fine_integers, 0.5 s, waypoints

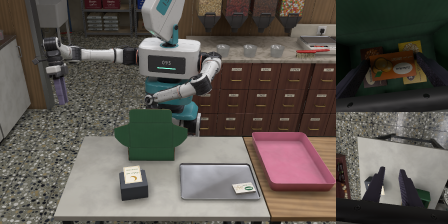R 545 -406 365, 24 18 -95, -96 -13 -27, 32. L 388 -32 39, 38 7 -92, 19 -98 0, 111. Base. Camera 1755 297 1072, -85 -15 -50, -18 98 1
54524,-40621,36468,-21577,18504,-1006,3239,38812,-3236,3885,-30306,-2840,-6097,11115,0,0,0

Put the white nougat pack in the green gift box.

54527,-40590,36452,-21577,18503,-1007,3239,37733,-3368,10111,-30308,-2900,-6043,11115,4,-2,-2
